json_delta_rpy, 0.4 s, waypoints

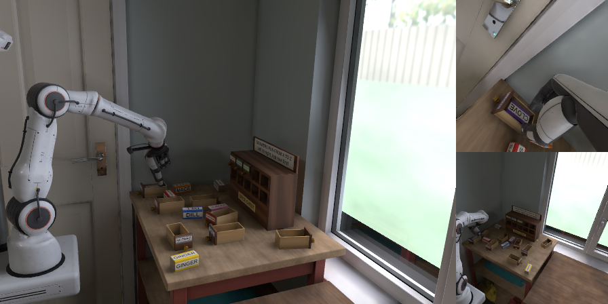R 534 320 66, 24 1 -97, 0 100 1, 21, tips 21 37 177, 22 97 178, 9 64 89, -15 61 80, -31 59 73. Base. Camera 192 -1229 600, 39 89 -25, 92 -39 3

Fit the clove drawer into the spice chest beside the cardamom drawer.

{"arm": {"position": {"x": -52.1, "y": 1.9, "z": -4.6}, "rotation": {"roll": -0.5, "pitch": -14.8, "yaw": 0.4}, "grip": 0.28, "thumb": {"thumb_x": 1.0, "thumb_y": -11.5, "thumb_z": 0.0}, "index": {"index_x": 0.0, "index_y": 10.4, "index_z": 0.0}, "middle": {"middle_x": -0.5, "middle_y": -1.9, "middle_z": 15.1}, "ring": {"ring_x": 0.6, "ring_y": -3.3, "ring_z": 12.0}, "little": {"little_x": 0.7, "little_y": -2.5, "little_z": 9.0}}, "base": {"forward": 0.0, "left": 0.1, "turn_left": 0.0}}
